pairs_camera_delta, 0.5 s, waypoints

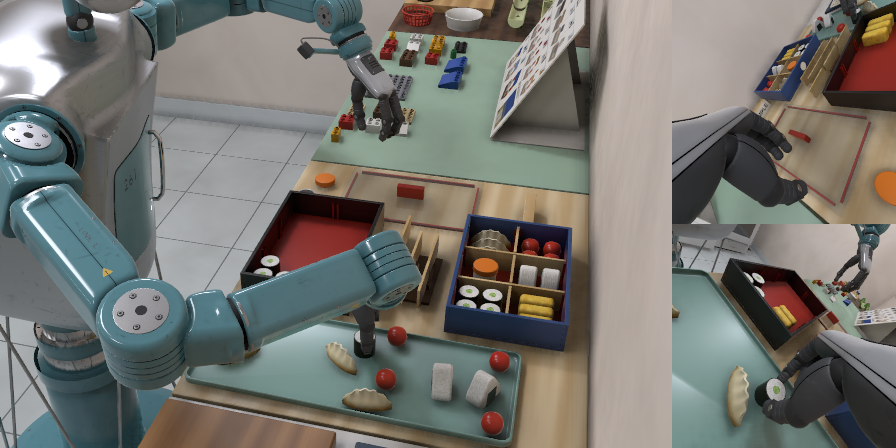R 43 154 1126, 0 83 56, 0 -56 83, 15, tips 15 25 124, 15 66 125, 7 43 72. L 70 -178 1489, 0 83 55, -72 -38 58, 40, tips 15 -20 124, 21 -74 125, 4 -74 125. Base. Camera 1590, -1 -83 -55

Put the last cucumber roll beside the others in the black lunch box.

R: position x=-1 y=-9 z=-6 rotation rx=+0.0 ry=+0.1 rz=-0.2 grip=-15 thumb thumb_x=+0 thumb_y=+5 thumb_z=-1 index index_x=+1 index_y=-5 index_z=-1 middle middle_x=+0 middle_y=+0 middle_z=-3 | L: position x=+0 y=+0 z=+0 grip=+1 thumb thumb_x=+0 thumb_y=+1 thumb_z=+0 index index_x=+0 index_y=+0 index_z=+0 middle middle_x=+0 middle_y=+1 middle_z=+0 | base forward=+0 left=+0 turn_left=+0.0
